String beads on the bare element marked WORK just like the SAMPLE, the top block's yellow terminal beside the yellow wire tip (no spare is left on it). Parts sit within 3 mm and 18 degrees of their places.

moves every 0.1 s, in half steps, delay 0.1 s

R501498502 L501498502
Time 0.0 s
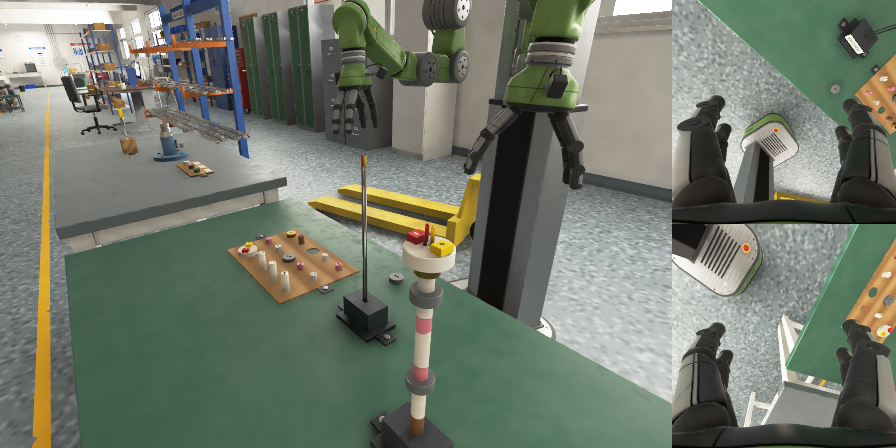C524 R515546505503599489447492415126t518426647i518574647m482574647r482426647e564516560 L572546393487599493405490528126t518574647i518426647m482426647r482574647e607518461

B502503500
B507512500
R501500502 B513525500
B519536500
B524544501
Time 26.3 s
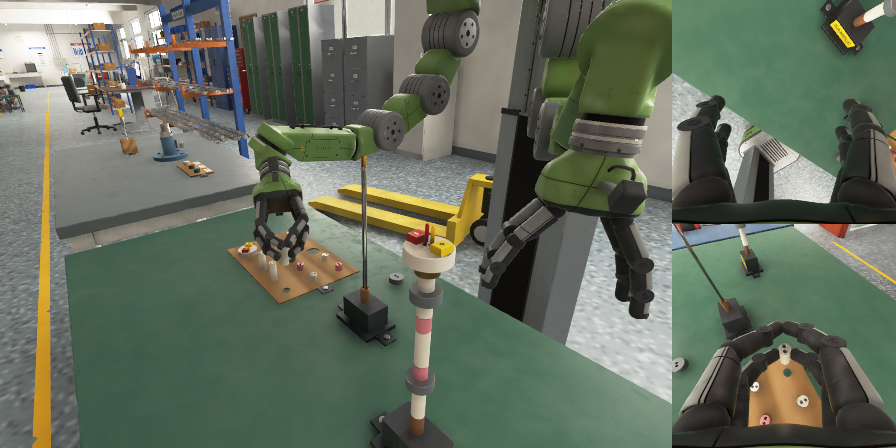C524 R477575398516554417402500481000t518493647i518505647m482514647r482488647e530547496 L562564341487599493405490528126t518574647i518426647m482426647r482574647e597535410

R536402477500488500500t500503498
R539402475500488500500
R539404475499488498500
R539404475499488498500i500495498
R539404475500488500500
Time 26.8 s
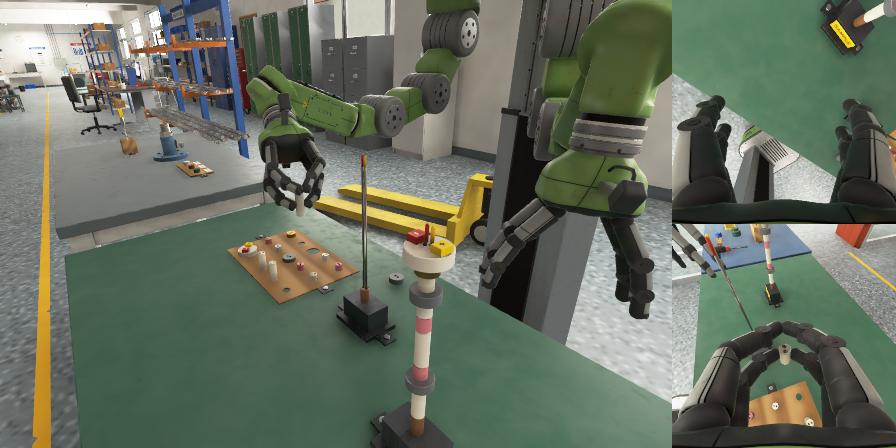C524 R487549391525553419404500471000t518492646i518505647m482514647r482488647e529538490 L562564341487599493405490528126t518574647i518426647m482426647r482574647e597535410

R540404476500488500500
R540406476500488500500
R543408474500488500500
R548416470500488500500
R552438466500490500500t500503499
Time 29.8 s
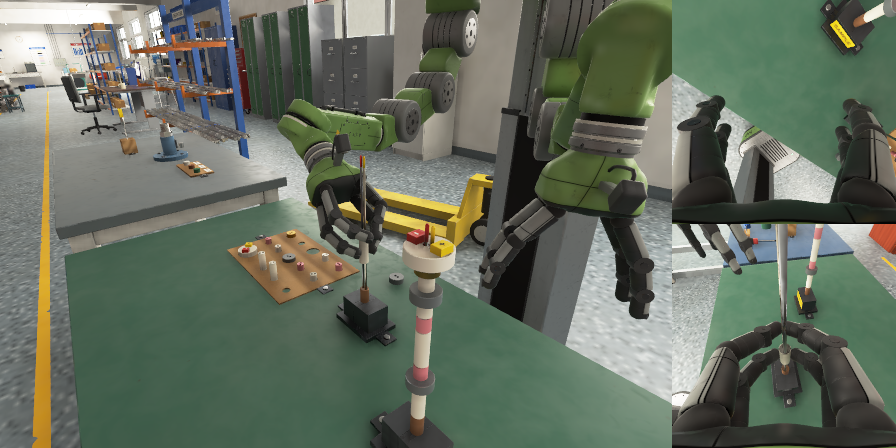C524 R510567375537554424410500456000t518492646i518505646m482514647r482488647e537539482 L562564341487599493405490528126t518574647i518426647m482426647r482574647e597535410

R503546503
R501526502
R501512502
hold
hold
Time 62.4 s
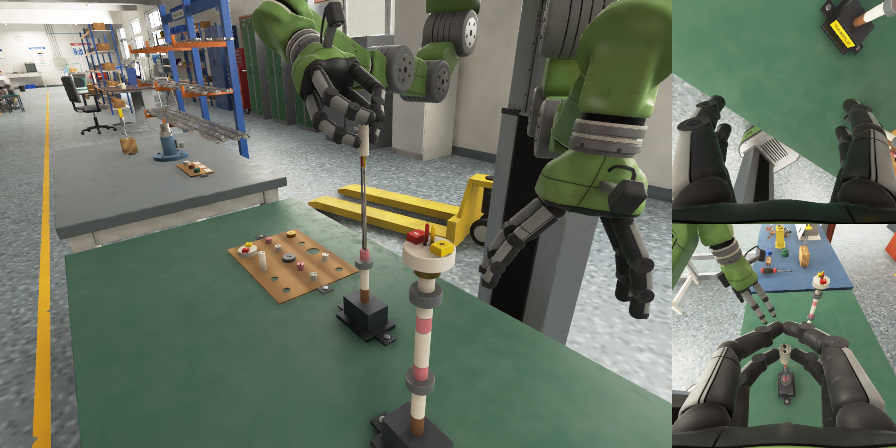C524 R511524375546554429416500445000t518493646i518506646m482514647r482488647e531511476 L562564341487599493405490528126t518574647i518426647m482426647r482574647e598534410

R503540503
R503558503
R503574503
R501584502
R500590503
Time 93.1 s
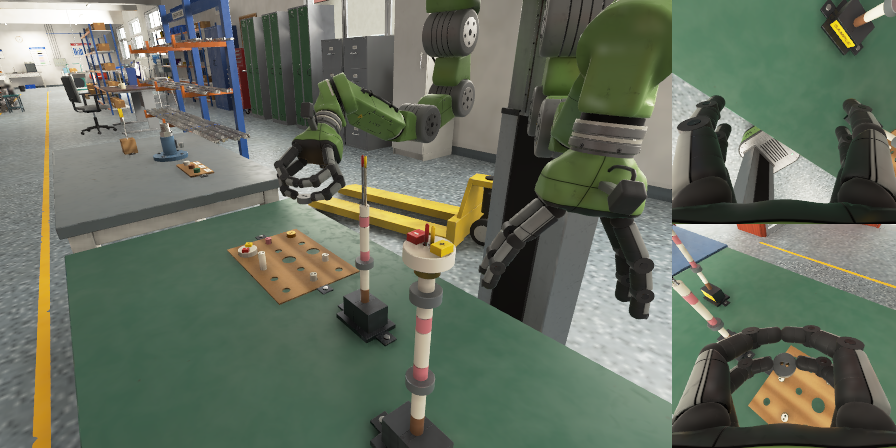C524 R485555406469555422407500537000t518491630i518504630m482520630r482480630e555546508 L562564341487599493405490528126t518574647i518426647m482426647r482574647e598534410

R540418448500516500500
R540420448500516500500
R540418445500516500500i500498499
R540420445500516500500
R543424442500516500500
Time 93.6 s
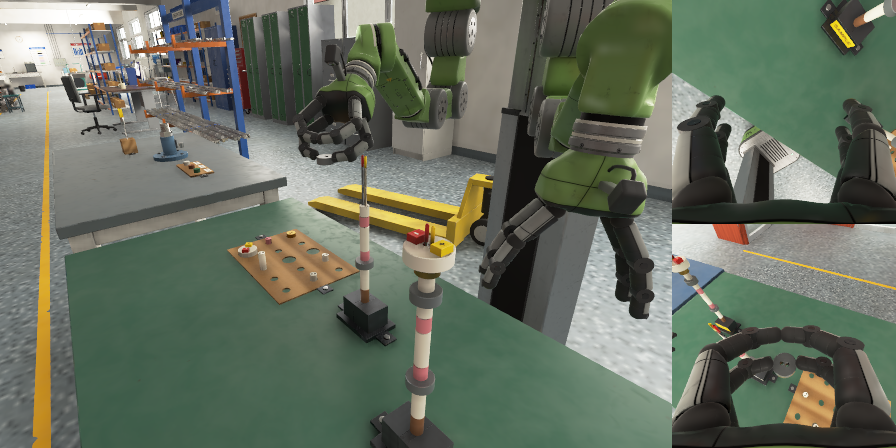C524 R495533391458555428414500551000t518491630i518504630m482520630r482480630e557536496 L562564341487599493405490528126t518574647i518426647m482426647r482574647e598534410

R545440438498516501500
R546456437498516501500
R540484448500512500500
R531508463500508500500
R517520480
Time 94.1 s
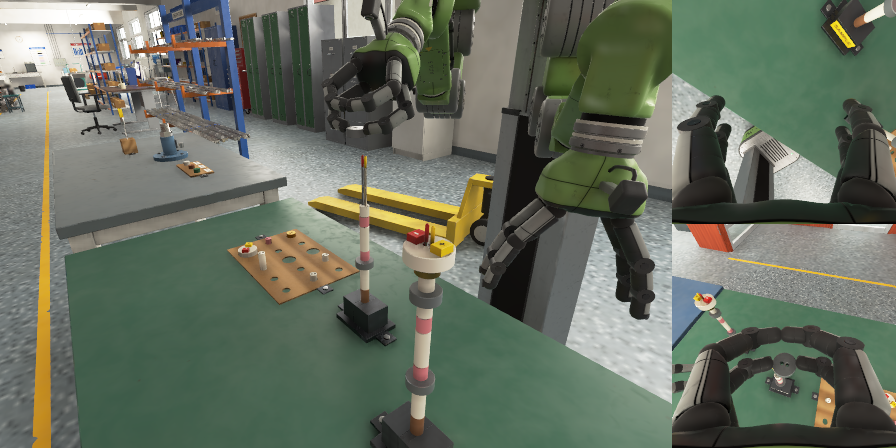C524 R506523375449556435421500562000t518491630i518504630m482520630r482480630e561524481 L562564341487599493405490528126t518574647i518426647m482426647r482574647e598534411

R506516495
R501510502
R503504503
hold
hold
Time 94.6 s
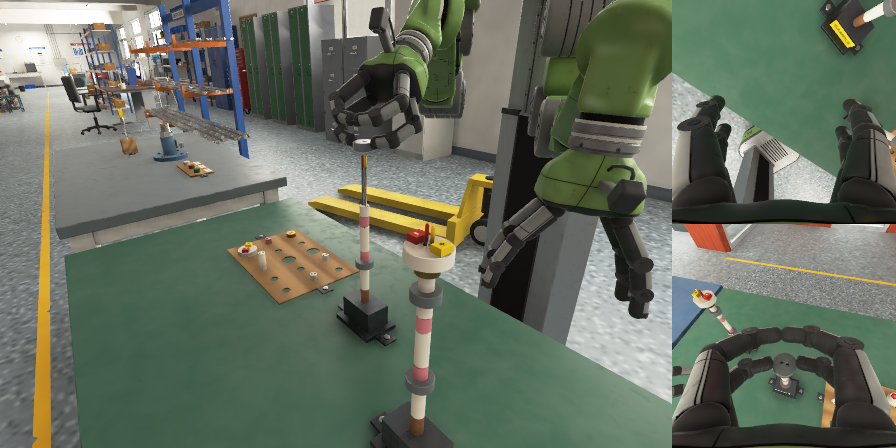C524 R507526373448555435422500562000t518491630i518504630m482520630r482480630e562525480 L562564341487599493405490528126t518574647i518426647m482426647r482574647e598534411

hold
hold
Rt500501499
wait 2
R501502502
R501506502500498500500
R501508502
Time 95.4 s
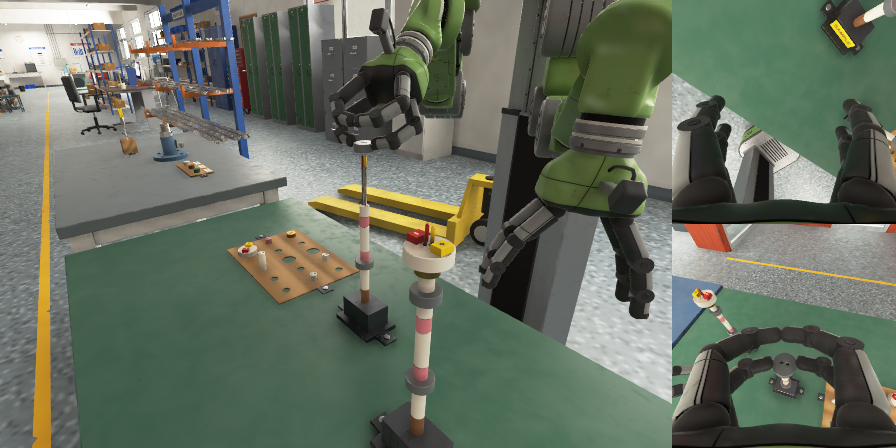C524 R507527373448555435422500562000t518491630i518504630m482520630r482480630e562525480 L562564341487599493405490528126t518574647i518426647m482426647r482574647e598534411

R500508503
R500508503
R503510503
R503524503
R503538503
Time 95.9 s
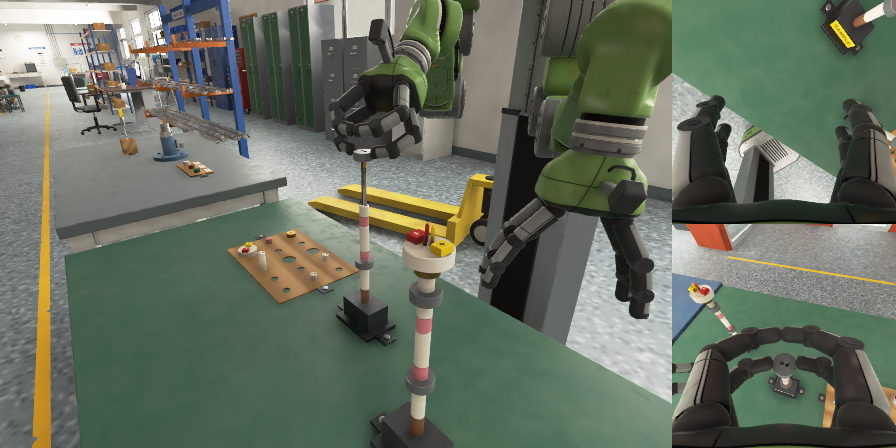C524 R507529373449555435421500562000t518491630i518504630m482520630r482480630e562527480 L562564341487599493405490528126t518574647i518426647m482426647r482574647e598534411

R500554503
R500562503
R501550504
R503532503
R503516503
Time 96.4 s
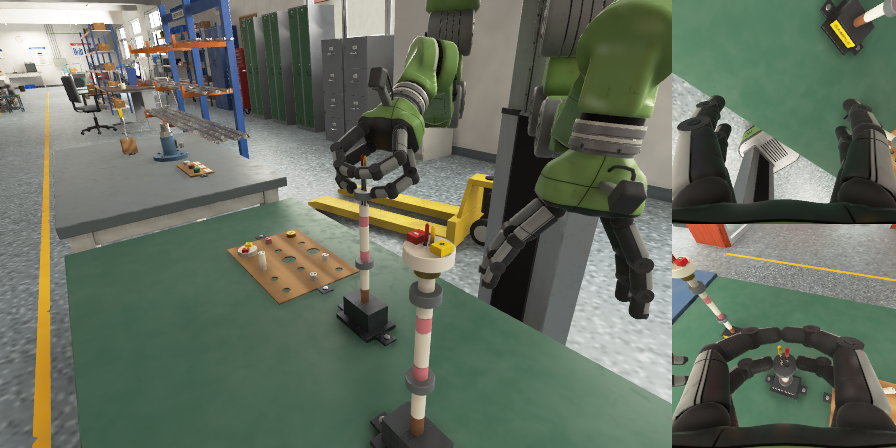C524 R507544373449556434421500562000t518491630i518504630m482520630r482480630e563533483 L562564341487599493405490528126t518574647i518426647m482426647r482574647e598534411

R503508503
R501502502
hold
hold
hold
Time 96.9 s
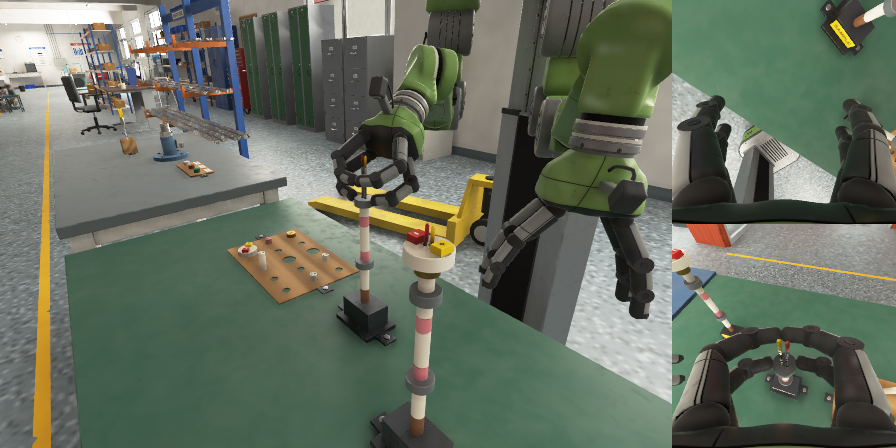C524 R507546373449555434421500562000t518491630i518504630m482520630r482480630e563534484 L562564341487599493405490528126t518574647i518426647m482426647r482574647e598534411

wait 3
Rt500502500i500497499
hold
hold
Rt500501499
hold
hold
Ri500498498
Rt500496500i500505500m500500499r500500499
Rt500487501i500516501m500504500r500496500
Rt500483500i500522500m500506500r500494500
Rt500487500m500506501r500494501
hold
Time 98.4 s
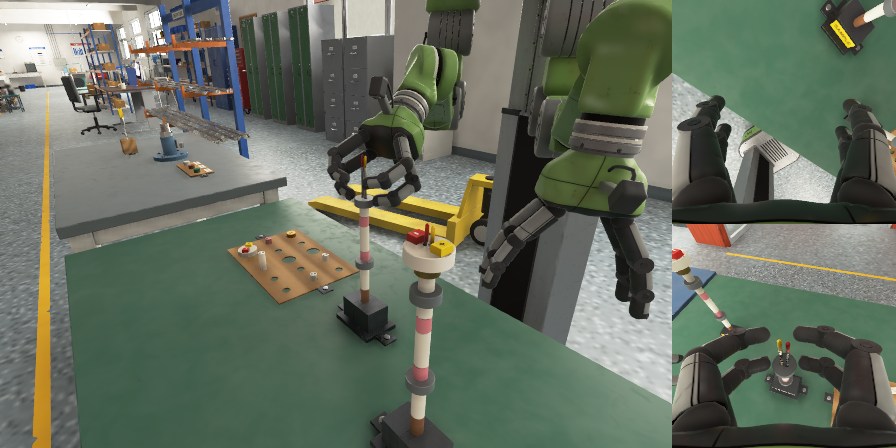C524 R507546373449555434421500562028t518476631i518521631m482525630r482476630e563534484 L562564341487599493405490528126t518574647i518426647m482426647r482574647e598534411

Ri500504500
hold
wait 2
R502498506
R509496513
R518494524
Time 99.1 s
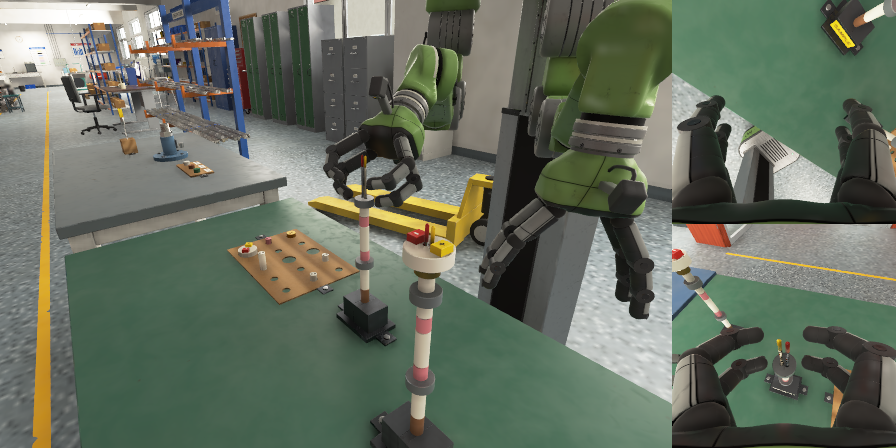C524 R507546373449555434421500562038t518473631i518527630m482527631r482473631e563535484 L562564341487599493405490528126t518574647i518426647m482426647r482574647e598534411

R528490536
R530492548500496500500t500505500i500497500m500496500r500504500
R517506551500484500500t500507500i500495500m500495500r500505500
R502520548500474500500m500495500r500505500
R487530543500468500500i500496500m500496500r500504500
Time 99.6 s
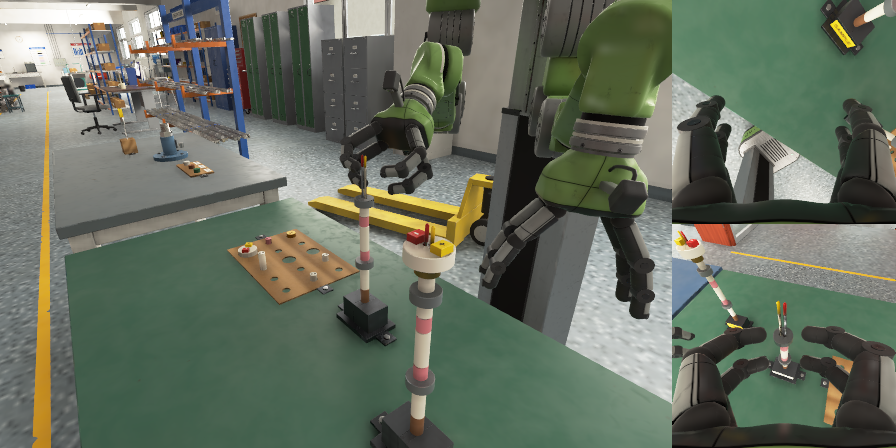C524 R513545381451555433419500559034t518476631i518525630m482525631r482475631e566539493 L562564341487599493405490528126t518574647i518426647m482426647r482574647e598534410

R477534538500464500500i500497500
R472540532500464500500t500499499i500497499m500496498r500504498
R469540529500464500500t500499500i500499500m500499500r500501500
R469540529500464500500t500500499i500497499m500497499r500503499
R468538527499464498500t500504499i500494498m500494498r500506498
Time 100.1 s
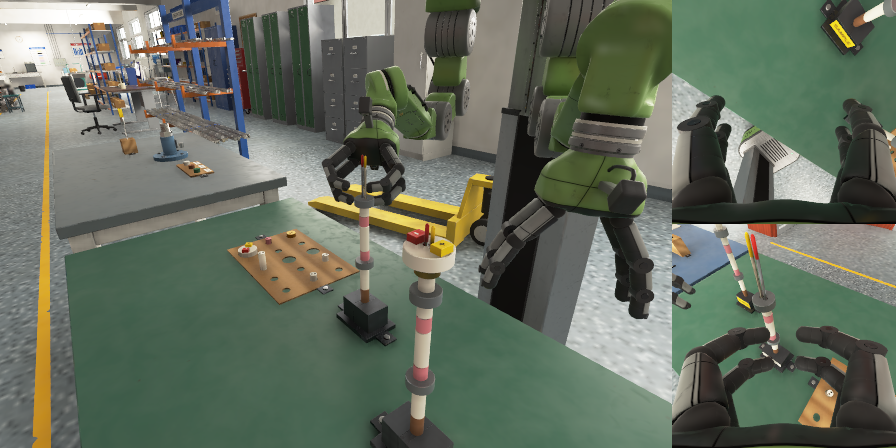C524 R509554391473555421405500532025t518479630i518520630m482519630r482481630e562544504 L562564341487599493405490528126t518574647i518426647m482426647r482574647e598534410

R467540526499464498500t500501501i500501501m500501501r500499501
R468540524498464501500t500500501m500503501r500497501
R468540524500464500500
R470540526500464500500
R468538524500464500500
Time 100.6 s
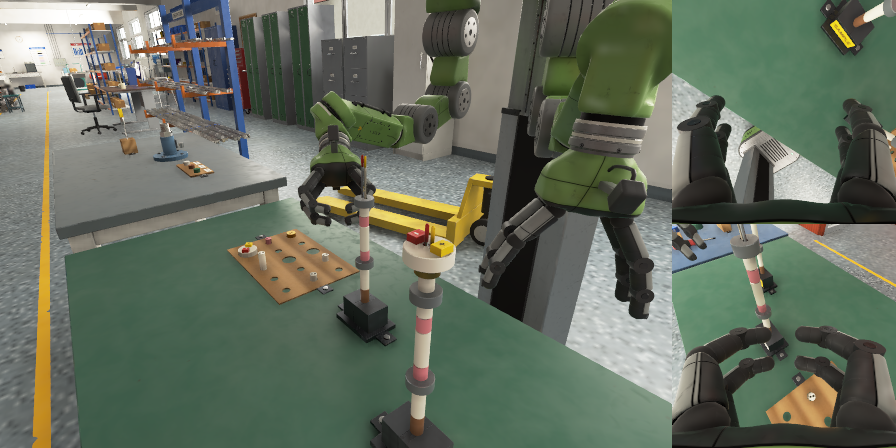C524 R501566397501555417400500498023t518480631i518519630m482519630r482481630e551545504 L562564341487599493405490528126t518574647i518426647m482426647r482574647e598534410

R468540524500464500500
R468540524500466500500
R473544523500466500500
R477544519500466500500
R483540514500470500500
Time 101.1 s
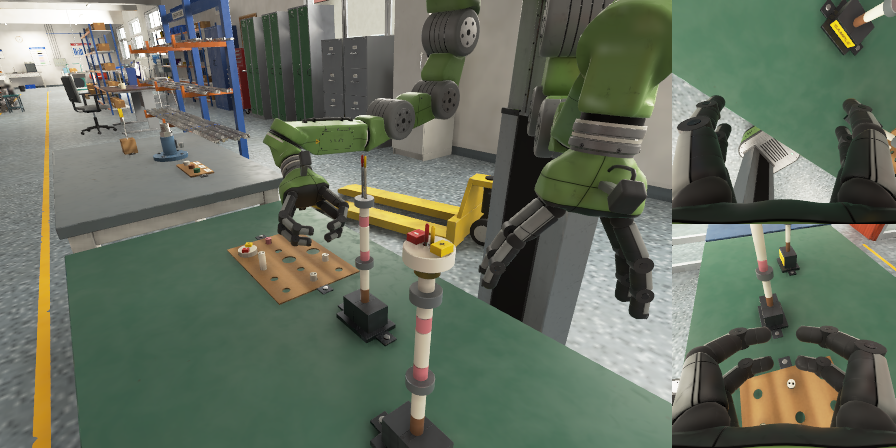C524 R492578404531555422407500462024t518480631i518520631m482520630r482480630e534540499 L562564341487599493405490528126t518574647i518426647m482426647r482574647e598534410

R492530509500484500500
R500518506
hold
R503500503
hold
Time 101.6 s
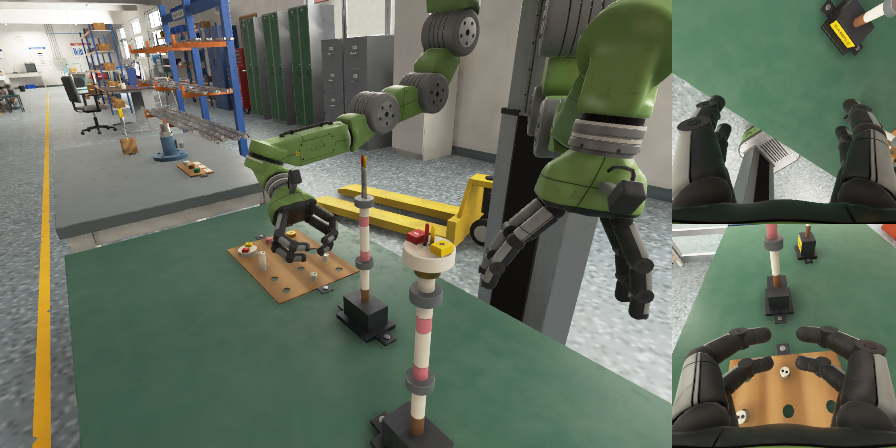C524 R490586406542554427413500450024t518480631i518520631m482520630r482480630e526536495 L562564341487599493405490528126t518574647i518426647m482426647r482574647e598534411

hold
R501508502
R501520502
R501532502
R501538504
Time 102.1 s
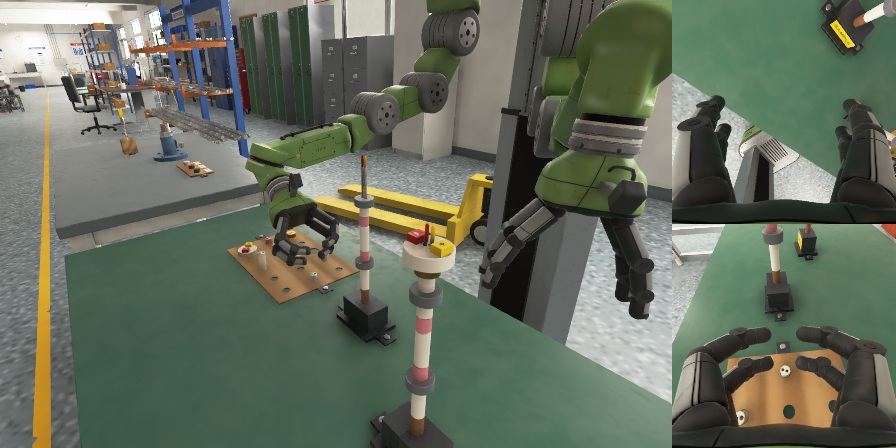C524 R490588405542554427413500450024t518480631i518520631m482520630r482480630e525537494 L562564341487599493405490528126t518574647i518426647m482426647r482574647e598534410

R501534504
R501528502
R501518502
R501508502
hold
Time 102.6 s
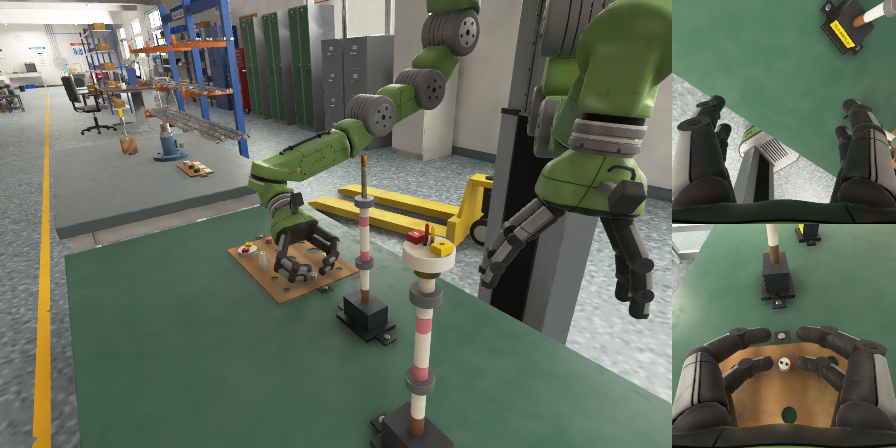C524 R490596405542554427413500450024t518480631i518520631m482520630r482480630e524538493 L562564341487599493405490528126t518574647i518426647m482426647r482574647e598534411

hold
R503498503t500504500i500497500m500497500r500503500
Rt500506500i500495500m500495500r500505500
Ri500495500
Rt500503500i500495500m500495500r500505500
Rt500502500i500495500m500495500r500505500
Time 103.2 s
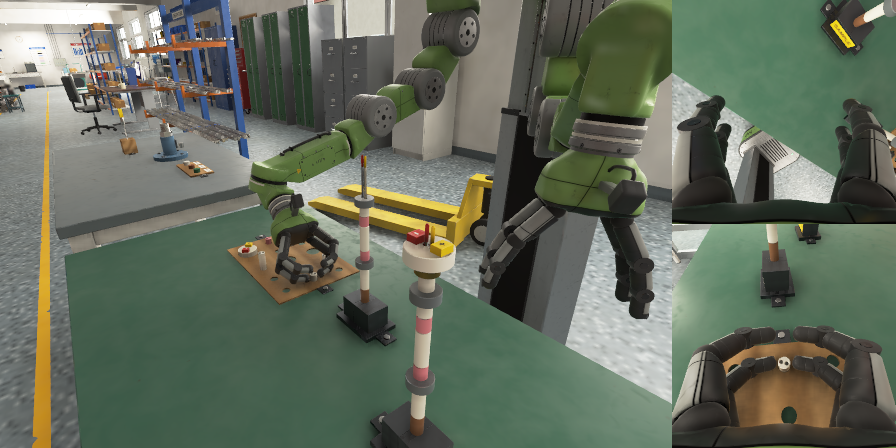C524 R490597405542555427413500450015t518485631i518516631m482516630r482484630e524538493 L562564341487599493405490528126t518574647i518426647m482426647r482574647e598534411

Rt500502500i500495500m500495500r500505500
Rt500503500i500495500m500501500r500499500
Rt500504500i500495500m500501500r500499500
Rt500504500i500495500m500500499r500500499
Rt500504500i500495500
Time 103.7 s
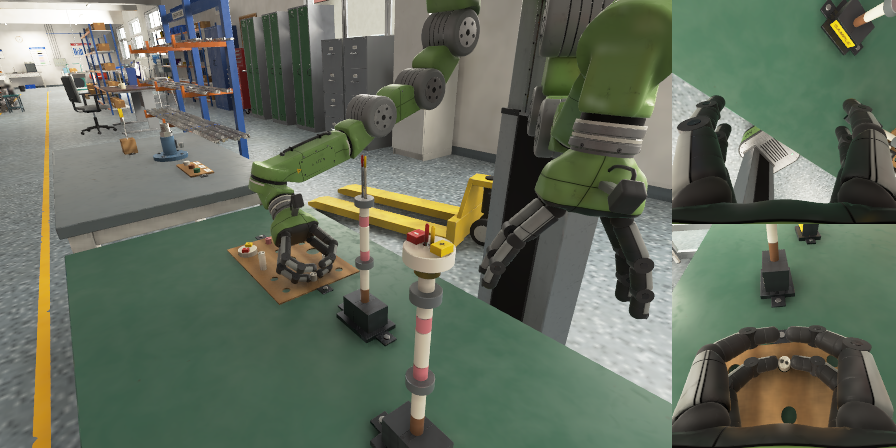C524 R490597405542555427413500450004t518489631i518509631m482515631r482486631e524538493 L562564341487599493405490528126t518574647i518426647m482426647r482574647e598534411

Rt500504500
Rt500504500
R503496503t500500498i500497497m500497498r500503498
R503484503t500500498i500496497m500496498r500504498
R501470502t500501498i500495497m500495498r500505498
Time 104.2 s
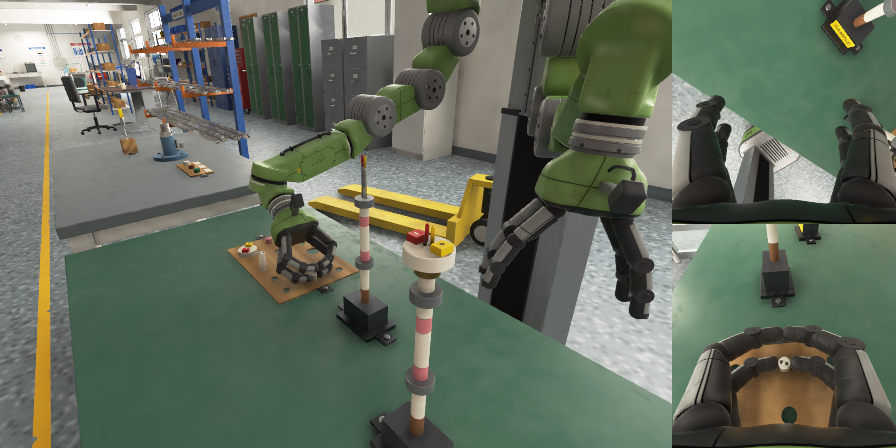C524 R490597406542555427413500450000t518492631i518506631m482514630r482486630e524538493 L562564341487599493405490528126t518574647i518426647m482426647r482574647e598534411

R501448502500508500500m500496499r500504499
R504432499500520500500
R510420494500528500500e557526530
R515414487498532501500
R517412480497536500500
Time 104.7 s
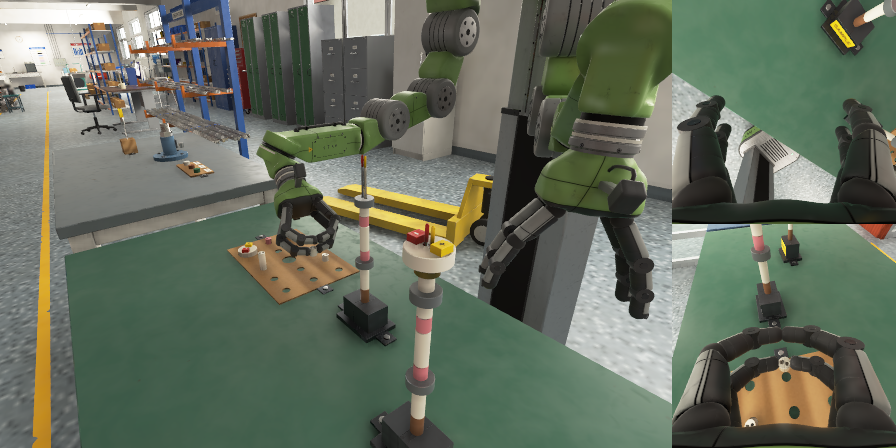C524 R490580404529555422406500465000t518492630i518505630m482513630r482487630e533541498 L562564341487599493405490528126t518574647i518426647m482426647r482574647e598534411

R518416474499536498500
R519416473499536498500
R519418473499536498500
R519416473498536501500i500497498
R521416472498536501500
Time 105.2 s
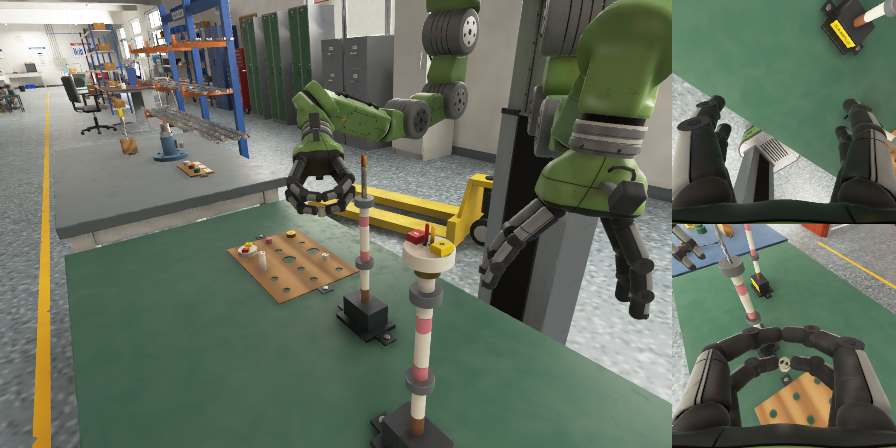C524 R494558396501555416400500499000t518492630i518505630m482513630r482487630e547542501 L562564341487599493405490528126t518574647i518426647m482426647r482574647e598534410

R521416472500536500500
R521416472500536500500t500501499
R521416472500538500500
R521418472500538500500
R524422466500536500500
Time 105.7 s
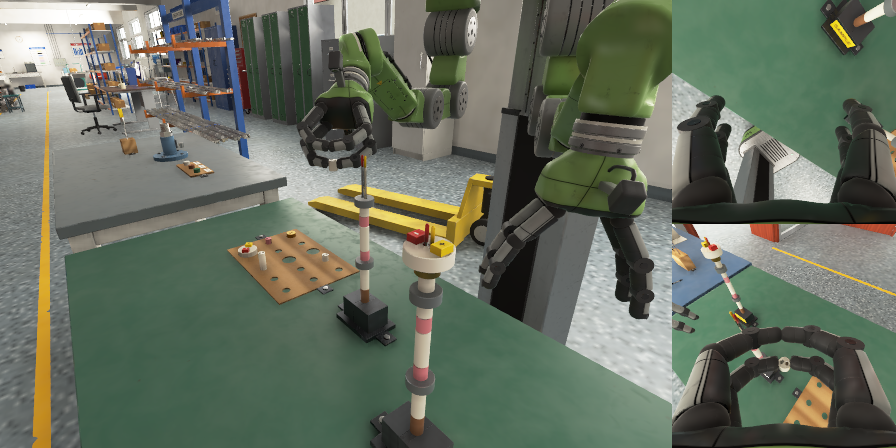C524 R499536388473555421405500533000t518492630i518505630m482513631r482487630e554535497 L562564341487599493405490528126t518574647i518426647m482426647r482574647e598534411

R527428461498536501500
R529448454500534500500
R532470449500530500500
R529496457501524502500
R522516471500516503500
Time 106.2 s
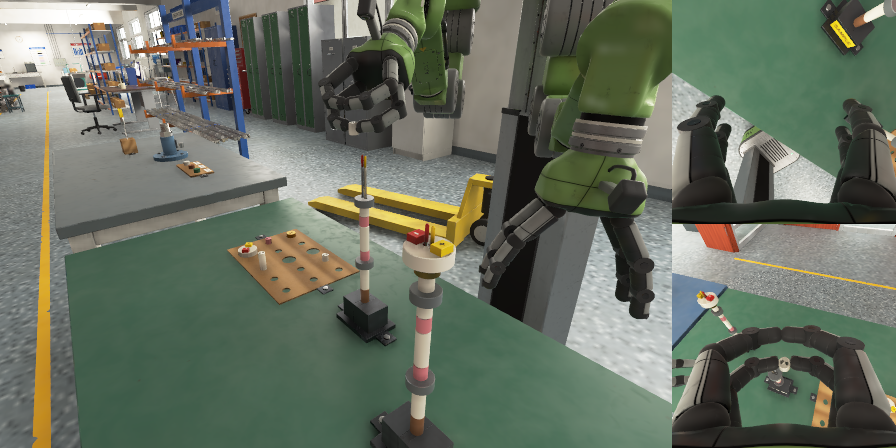C524 R505522376450555433420500560000t518492630i518505630m482513631r482487630e560524483 L562564341487599493405490528126t518574647i518426647m482426647r482574647e598534411

R514520485
R506516498
R501508504499500498500i500498498
hold
R501500502
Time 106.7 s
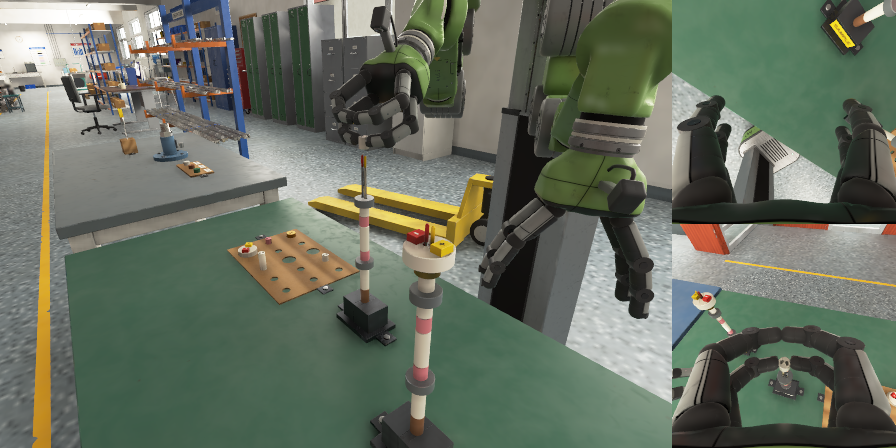C524 R507526373447554435423500564000t518492630i518505630m482513631r482487630e562525480 L562564342487599493405490528126t518574647i518426647m482426647r482574647e598534411

Ri500498499
hold
hold
hold
R500502503
R500506500
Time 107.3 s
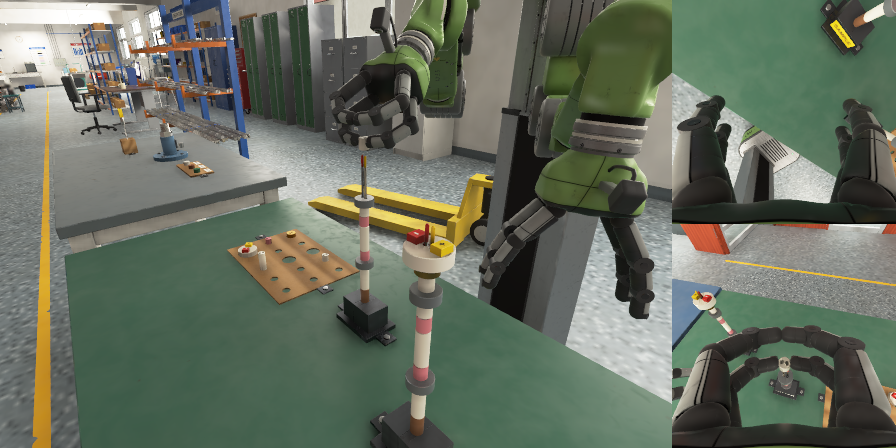C524 R507526373447554435423500564000t518492630i518505630m482513631r482487630e562525480 L562564341487599493405490528126t518574647i518426647m482426647r482574647e598534411

R501508502
R503508503500498500500
R503508503
R500510503
R500522503
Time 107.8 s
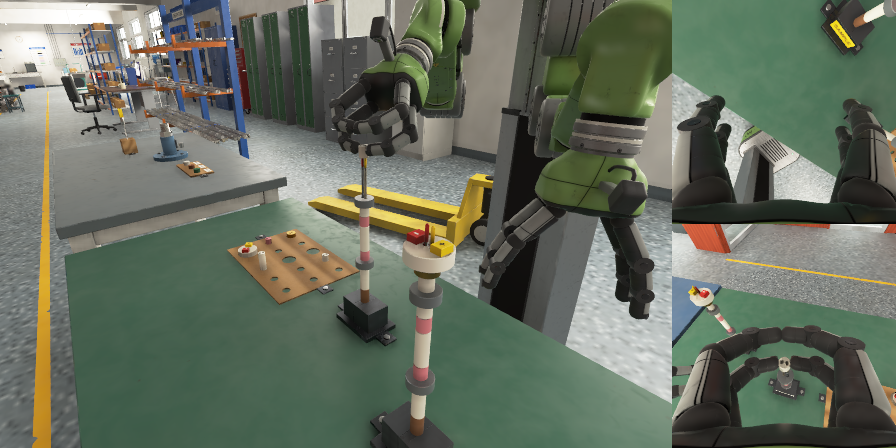C524 R507529373447555435422500563000t518492630i518505630m482513631r482487630e562526480 L562564341487599493405490528126t518574647i518426647m482426647r482574647e598534411

R503538503
R503550503
R501552502
R500538503i500497499
R503518503
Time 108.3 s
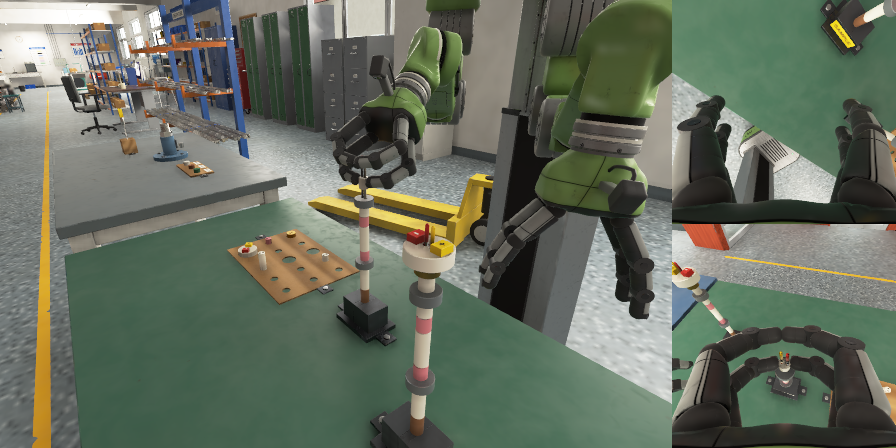C524 R507540373447555435422500563000t518492630i518505630m482513631r482487630e563531482 L562564341487599493405490528126t518574647i518426647m482426647r482574647e598534411

R503510503
R503506503
R500502503
hold
hold
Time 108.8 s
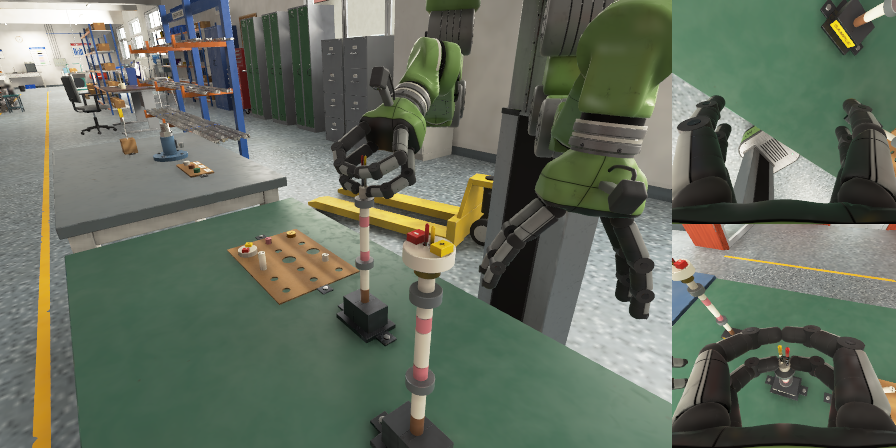C524 R507543373447555435422500563000t518492630i518505630m482513631r482487630e563533483 L562564341487599493405490528126t518574647i518426647m482426647r482574647e598534411

hold
R503498503
Rt500500499i500499499m500497499r500503499
Rt500495500i500506500m500501499r500499499
Rt500489501i500514500m500505500r500495500
Rt500489501i500515500m500506500r500493500
Rm500506500
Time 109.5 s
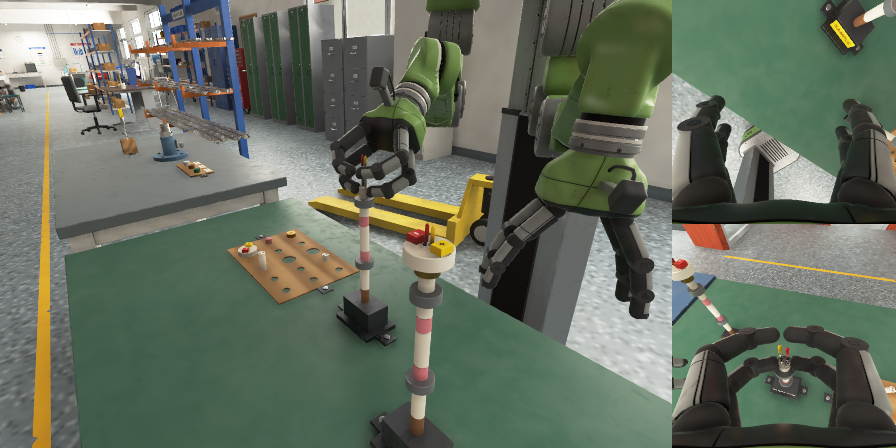C524 R507543373447555435422500563003t518489630i518508630m482514630r482486630e563533483 L562564341487599493405490528126t518574647i518426647m482426647r482574647e598534411

Rm500503500
Rr500499500
Rt500501500
R506496508t500501500
R513494518i500499500
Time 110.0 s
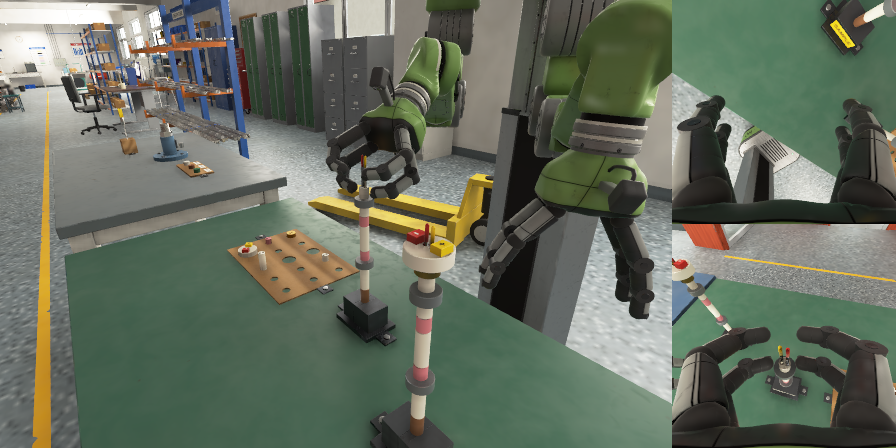C524 R507543373447555435422500563025t518480631i518521630m482520630r482480631e563533483 L562564341487599493405490528126t518574647i518426647m482426647r482574647e598534411

R522492529
R531490542
R527494553t500496500i500504500m500504500r500496500
R515502561
R498514568500498500500
